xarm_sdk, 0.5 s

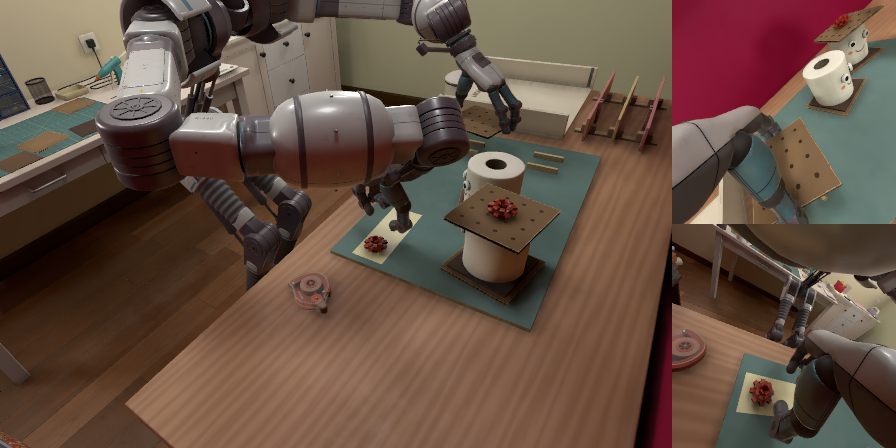R 670 -315 864, 1 0 -100, -91 41 -1, 32, tips 24 22 137, 24 94 138, 9 54 93. L 759 103 907, 5 5 -100, -93 37 -3, 119, tips 21 17 150, 30 -136 150, 6 -136 151. Base. Camera 951 -938 1396, -42 67 -61, 88 47 -9
right.set_servo_cartesian([669.7, -315.0, 864.5, -179.4, 0.1, -114.4])
right.set_gripper_position(229)
right.move_thumb(23.6, 21.7, 136.6)
right.move_index(23.7, 94.0, 138.3)
right.move_middle(8.8, 54.4, 92.5)
left.set_servo_cartesian([758.7, 102.5, 907.0, -178.3, 3.6, -111.5])
left.set_gripper_position(850)
left.move_thumb(21.4, 16.8, 150.3)
left.move_index(30.0, -136.2, 150.0)
left.move_middle(5.8, -136.2, 151.4)
base.move(0.0, 0.0, 0.0)

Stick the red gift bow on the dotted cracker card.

right.set_servo_cartesian([669.9, -315.4, 863.7, -179.5, 0.1, -114.4])
right.set_gripper_position(230)
right.move_thumb(23.5, 21.5, 136.6)
right.move_index(23.4, 93.9, 138.3)
right.move_middle(8.8, 54.8, 92.0)
left.set_servo_cartesian([792.4, 4.6, 957.8, -178.8, 3.3, -97.2])
left.set_gripper_position(841)
left.move_thumb(21.4, 12.8, 151.3)
left.move_index(30.0, -131.2, 152.0)
left.move_middle(5.8, -135.0, 151.6)
